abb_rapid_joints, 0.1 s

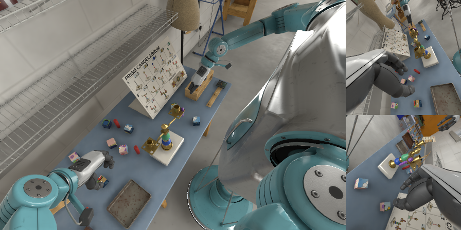R joints 36 59 -65 109 74 -39 -50, 379 -204 223, 24 -3 -97, 11 99 -1, 17, tips 15 25 124, 15 69 126, 7 43 74. L joints 88 77 -101 101 119 -53 -61, 401 340 363, 0 0 -100, -33 94 0, 40, tips 15 -19 124, 24 -74 126, 6 -74 125. Torso joints 499. Base. Camera 145 347 875, 31 -46 -83, -85 -52 -3
T_ROB_R: MoveAbsJ [35.9,59.1,-65.4,109.1,73.6,-39.4,-50.0], vmax, fine, tool0;
T_ROB_R: g_MoveTo 16.7;
T_ROB_R: Set_thumb [15.3,24.6,124.4];
T_ROB_R: Set_index [15.0,69.1,125.6];
T_ROB_R: Set_middle [6.5,43.4,73.8];
T_ROB_L: MoveAbsJ [87.7,77.0,-100.9,100.9,119.1,-53.3,-60.6], vmax, fine, tool0;
T_ROB_L: g_MoveTo 39.8;
T_ROB_L: Set_thumb [15.5,-19.4,124.4];
T_ROB_L: Set_index [23.6,-74.3,125.7];
T_ROB_L: Set_middle [6.4,-74.0,125.3];
Set_torso [498.8];
Set_base [0.0,0.0,0.0];

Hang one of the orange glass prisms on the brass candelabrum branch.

T_ROB_R: MoveAbsJ [31.4,63.9,-63.7,105.7,74.5,-31.8,-48.6], vmax, fine, tool0;
T_ROB_R: g_MoveTo 17.1;
T_ROB_R: Set_thumb [15.5,25.3,124.4];
T_ROB_R: Set_index [14.8,68.0,125.6];
T_ROB_R: Set_middle [6.4,43.6,73.7];
T_ROB_L: g_MoveTo 40.0;
T_ROB_L: Set_thumb [15.3,-19.5,124.3];
T_ROB_L: Set_index [23.6,-74.1,125.7];
T_ROB_L: Set_middle [5.8,-73.4,125.2];
